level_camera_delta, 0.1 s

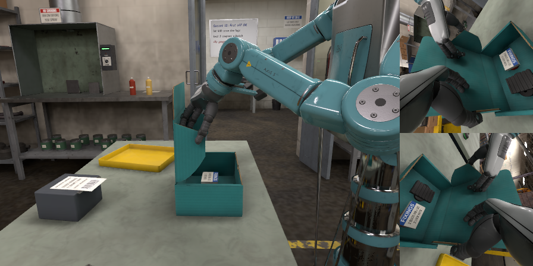R -12 169 827, -36 91 22, -53 0 -85, 60, tips 15 10 125, 21 84 125, 4 85 126. L -22 169 650, -38 91 -18, 43 0 -90, 60, tips 15 -9 124, 21 -84 125, 4 -85 125. Base. Camera 370, 0 25 97, 100 2 0

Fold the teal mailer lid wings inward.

R499501480500500500499t502501500i500500500m500501500 L501501521500500500499t501499500i500500500m499498500 B500500500
